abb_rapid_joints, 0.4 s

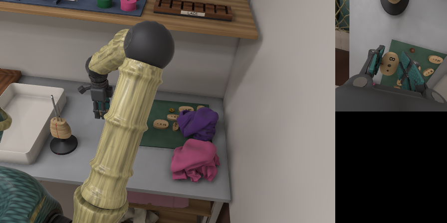R joints 148 12 29 110 -33 -50 -50, 668 -63 207, 0 -1 -100, 100 7 0, 43. Torso joints 562. Base. Camera -204 -415 1058, 74 6 -67, 15 -99 8
MoveAbsJ [147.6,11.9,29.4,110.4,-33.4,-50.0,-50.4], vmax, fine, tool0;
g_MoveTo 43.0;
Set_torso [561.6];
Set_base [0.0,0.0,0.0];

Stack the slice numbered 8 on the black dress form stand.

MoveAbsJ [153.8,8.3,35.2,109.1,-25.8,-56.1,-44.1], vmax, fine, tool0;
g_MoveTo 34.1;
